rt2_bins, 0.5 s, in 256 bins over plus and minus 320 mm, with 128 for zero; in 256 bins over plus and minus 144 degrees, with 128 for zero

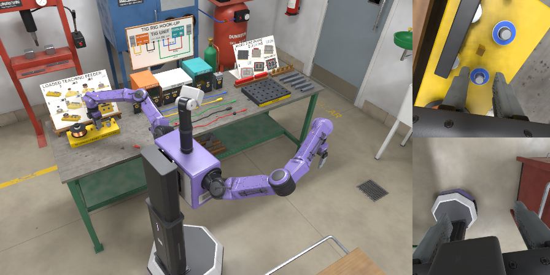R 516 -401 1123, 0 0 -100, 0 -100 0, 94. L -128 769 929, 0 0 -100, 12 -99 0, 36. Base. Camera -567 -914 2197, 48 59 -65, 78 -63 0

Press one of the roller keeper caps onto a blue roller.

0 128 128 128 128 128 128 0 171 107 134 128 128 128 137 128 128 128
